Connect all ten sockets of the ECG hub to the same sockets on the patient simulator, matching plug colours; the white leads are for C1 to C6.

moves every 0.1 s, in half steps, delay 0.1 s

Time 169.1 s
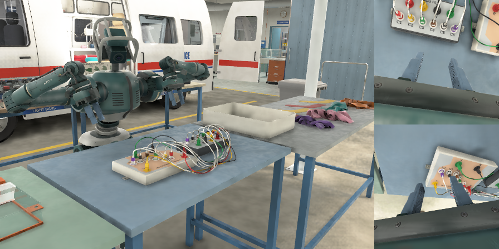C515 R417581560541591492520500598050e329566577 L492581657530591472433500426050e523545728

hold
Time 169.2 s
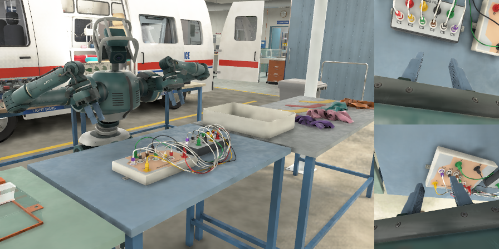C515 R417581560541591492520500598050e329566577 L492581657530591472433500426050e523545728

done
